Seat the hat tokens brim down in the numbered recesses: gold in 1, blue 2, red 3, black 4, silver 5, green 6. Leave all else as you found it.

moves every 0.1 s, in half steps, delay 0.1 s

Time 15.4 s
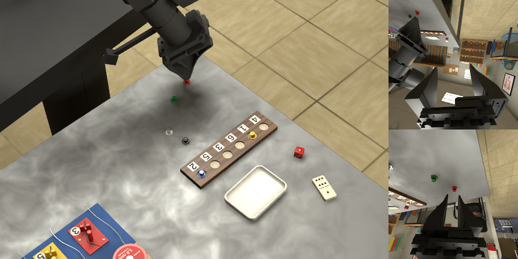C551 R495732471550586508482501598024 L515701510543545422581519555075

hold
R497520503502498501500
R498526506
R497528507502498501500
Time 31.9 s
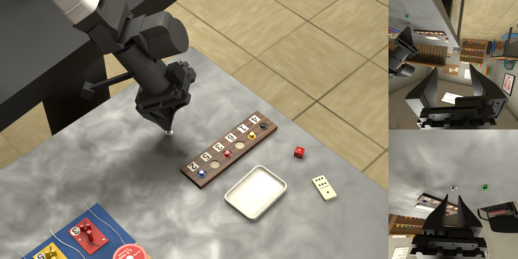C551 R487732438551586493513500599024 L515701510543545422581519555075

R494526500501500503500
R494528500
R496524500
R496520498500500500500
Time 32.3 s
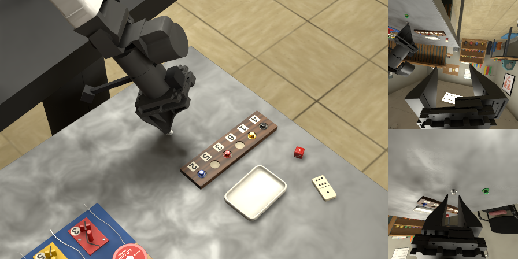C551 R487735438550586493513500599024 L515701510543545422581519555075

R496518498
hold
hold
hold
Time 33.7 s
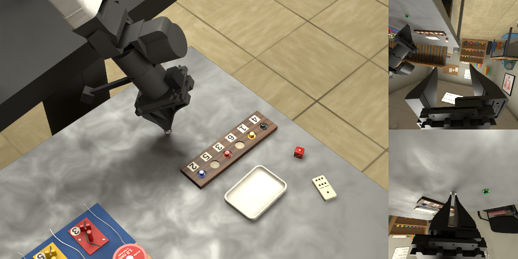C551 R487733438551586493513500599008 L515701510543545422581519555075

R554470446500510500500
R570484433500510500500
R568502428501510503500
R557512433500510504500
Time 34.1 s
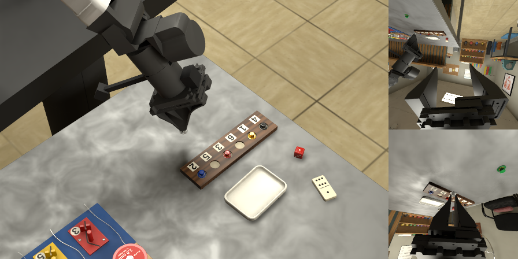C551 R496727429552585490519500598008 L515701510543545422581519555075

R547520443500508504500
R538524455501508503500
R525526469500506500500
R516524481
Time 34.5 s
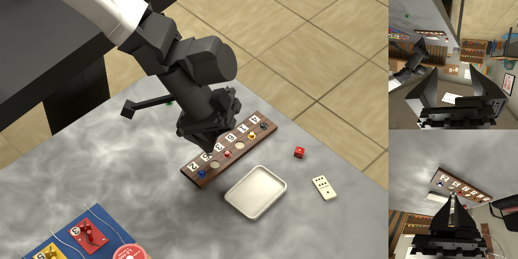C551 R507729419550586487524501597008 L515701510543545422581519555075

R508516490
hold
hold
R500516496
R496526498499500502500
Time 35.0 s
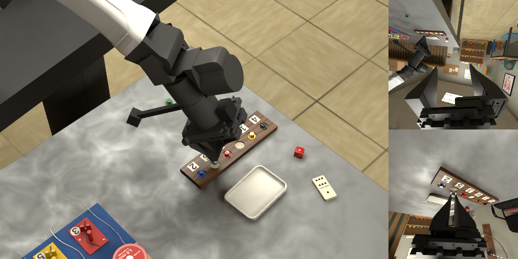C551 R508732417550586486525501597008 L515701510543545422581519555075

R492530499500500504500
R490528498
R491526501
R492524499
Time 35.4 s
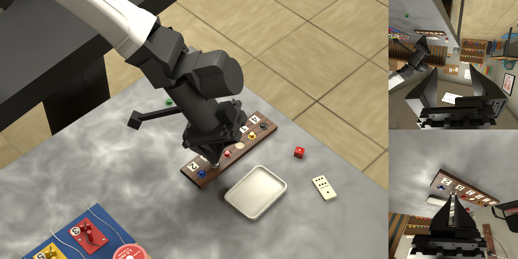C551 R508734417550586486525501597008 L515701510543545422581519555075

hold
hold
hold
R496508498499500502516
R498502499500500500500
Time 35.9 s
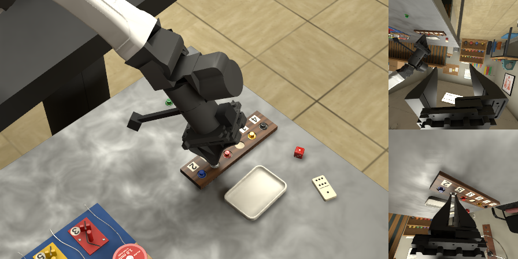C551 R508734417550586486525501597008 L515701510543545422581519555075

R499500497
R498496499
R501478498499500497500
R502456501
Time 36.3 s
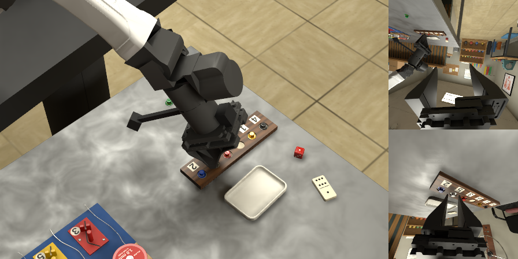C551 R508734417550586487525500597024 L515701510543545422581519555075

R501446524499494497500
R501448550499486497500
R508458577500480496500
R507472595499480497500
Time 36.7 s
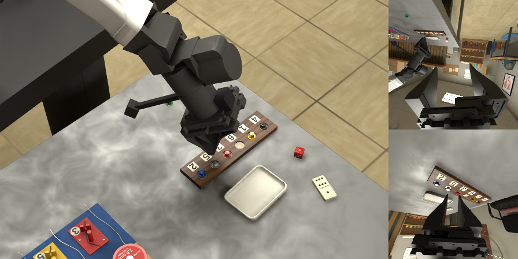C551 R508728423550586489520501598024 L515701510543545422581519555075

R502488607498478499500
R497496609498478499500
R496498606500478500500
R498496605501478498500
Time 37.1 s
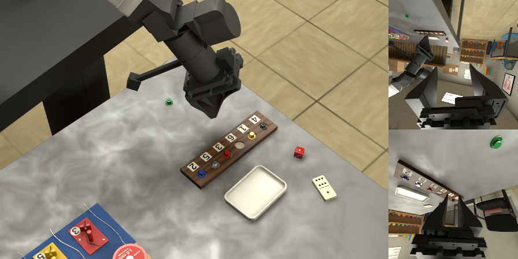C551 R508727444551586497505501600024 L515701510543545422581519555075

R500502601500480500500
R498512594499482502500
R496520580499484502500
R493530564499486502500
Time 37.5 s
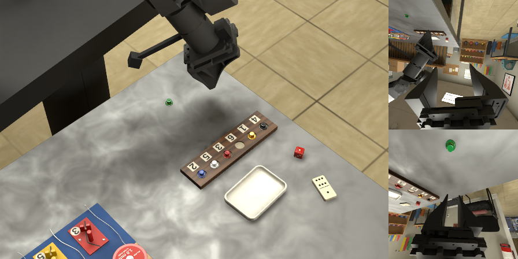C551 R508728463551586504491501600024 L515701510543545422581519555075

R493538543500488504500
R491540522500492506500
R492532510
hold
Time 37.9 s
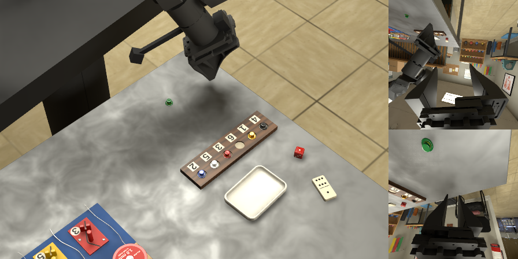C551 R507732470550586508484500599024 L515701510543545422581519555075

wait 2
R493492495500502500500
R487474488501506498500
R468466478499506497500
R452464463500508496500
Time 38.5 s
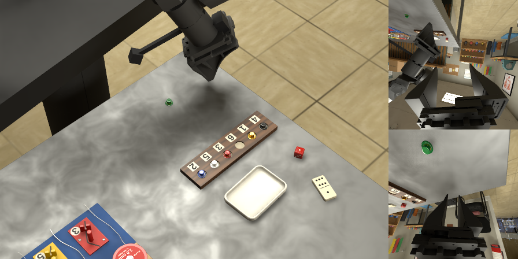C551 R507731469550586507486500599024 L515701510543545422581519555075

R442474453500510496500
R440486452500510494500
R441500459500508496500
R448508468499506497500
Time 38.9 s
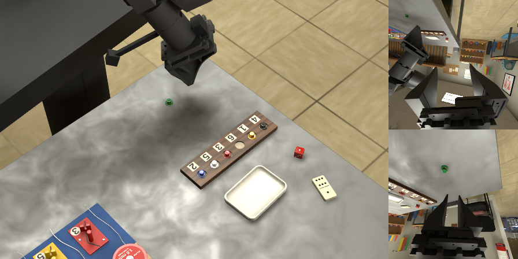C551 R496728462551586504491500600024 L515701510543545422581519555075

R463520479499504502500
R475528488499504502500
R488518493499502502500
hold
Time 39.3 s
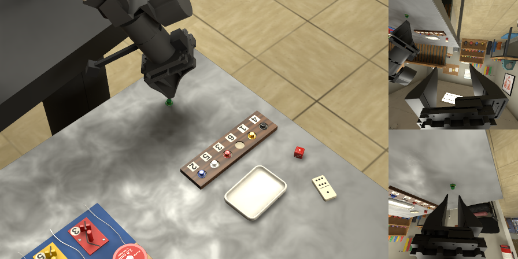C551 R488732457550586502495501600024 L515701510543545422581519555075

hold
R497514497497502501500
R495524496
R493526495
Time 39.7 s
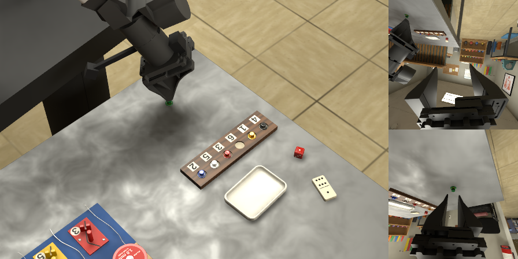C551 R488733457550586501495501600024 L515701510543545422581519555075

R494524500
R494520498
R493518495498502504500
hold
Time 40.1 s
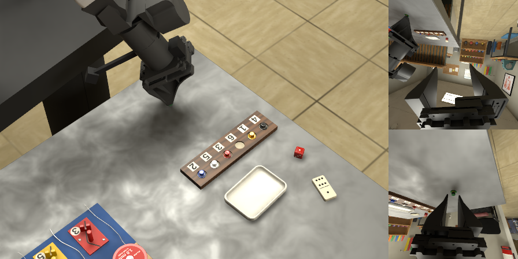C551 R488736457551586501496502600024 L515701510543545422581519555075

hold
hold
R498506499500500500484
R499502502
R499500502
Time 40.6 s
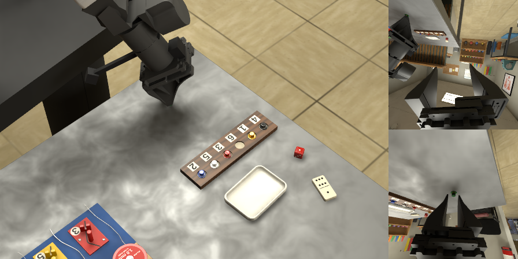C551 R488736457551586501496502600013 L515701510543545422581519555075

R498502499500500500497
hold
R499502502500500500500
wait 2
R503478499501500498500
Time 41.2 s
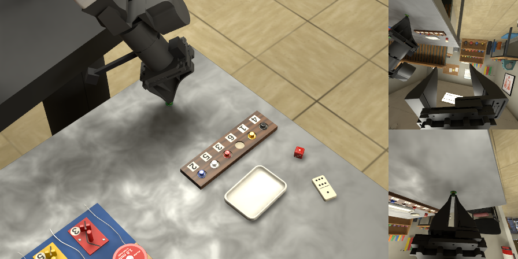C551 R488736457551586501495502600008 L515701510543545422581519555075

R508458497500500496500
R517450485501504498500
R532456468502508501500
R558468448502510501500
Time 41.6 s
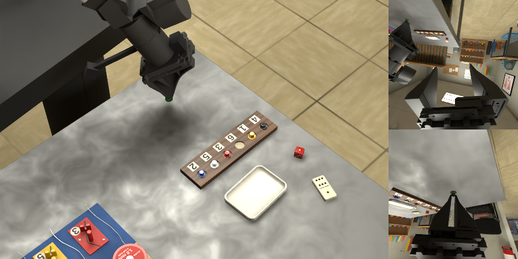C551 R488731455550587500497502600008 L516701510543545422581519555075

R576484436501512498500
R581502427500512500500
R578510426500512504500
R577512428502512505500
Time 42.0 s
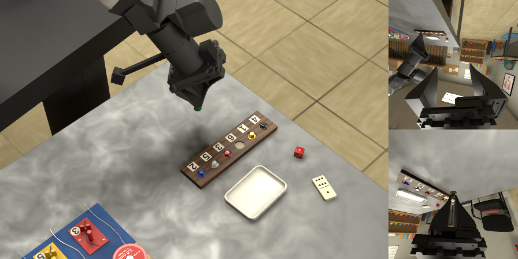C551 R503727443551586496505501600008 L515701510543545422581519555075

R573512432503512503500
R558518442501512503500
R547524452501510503500
R530528469502508501500
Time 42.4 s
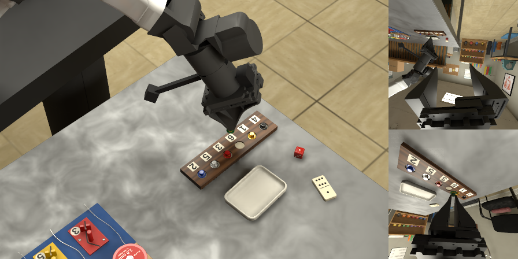C551 R517728431550586492513501599008 L515701510543545422581519555075

R518528482500506500500
hold
R507512492
hold
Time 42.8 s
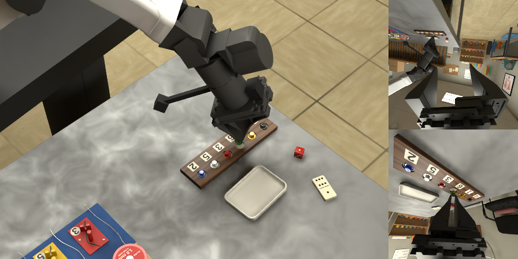C551 R520732428550586491516501599008 L515701510543545422581519555075

hold
R499518497499502502500
R494528498
R493528495499502502500
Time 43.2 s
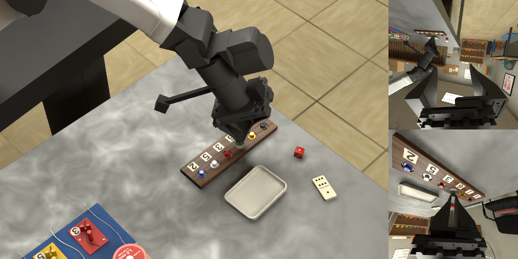C551 R520733428550586491516501599008 L515701510543545422581519555075

R494526498
R494522498
R494522498
hold
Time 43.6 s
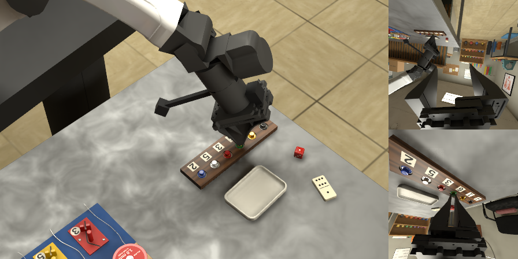C551 R520734428550586491516501599008 L515701510543545422581519555075

hold
R496512498499500502516
R499504502500500500500
R498504499
R499500497
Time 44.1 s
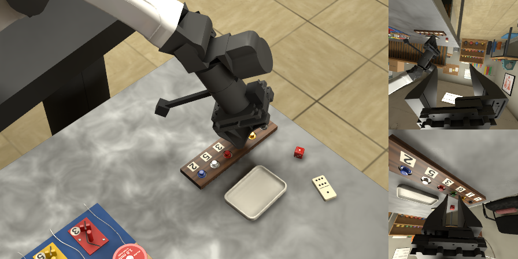C551 R521734429551586491515501599024 L515701510543545422581519555075

R501480498501500498500
R505454498499500497500
R506432502
R504412500
R495396502
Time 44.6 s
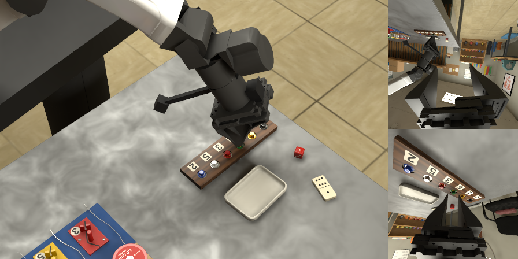C551 R520731429549587491515501599024 L515701510543545422581519555075

R481390503
R459410509
R441444517
R431478515
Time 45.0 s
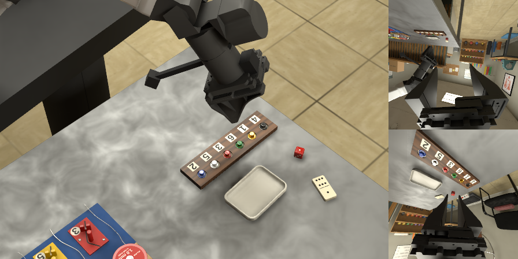C551 R515713430552585491515501599024 L515701510543545422581519555075

R442492511
R459496509
R474494507
R486490503
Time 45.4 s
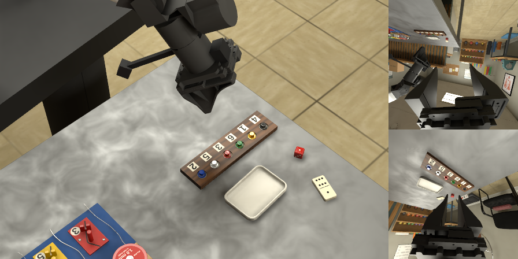C551 R505713432550586491515501599024 L515701510543545422581519555075

hold
hold
hold
hold
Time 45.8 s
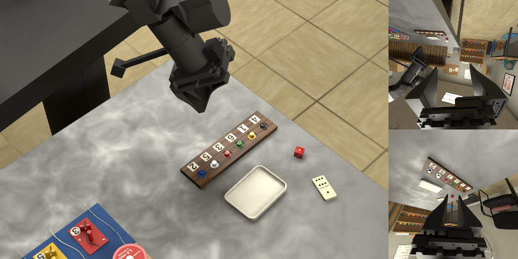C551 R503713432550586491515501599024 L515701510543545422581519555075

hold
hold
hold
hold
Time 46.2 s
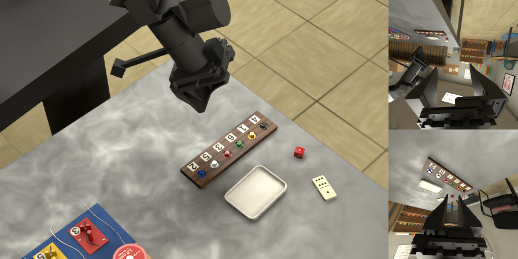C551 R503713432550586491515501599024 L515701510543545422581519555075

hold
hold
hold
hold
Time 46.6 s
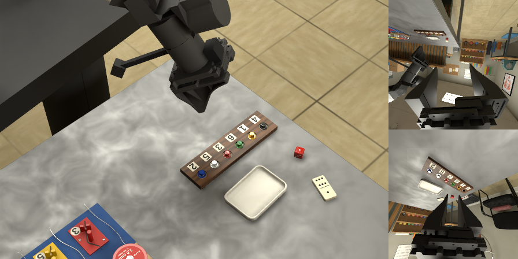C551 R503713432550586491515501599024 L515701510543545422581519555075

done
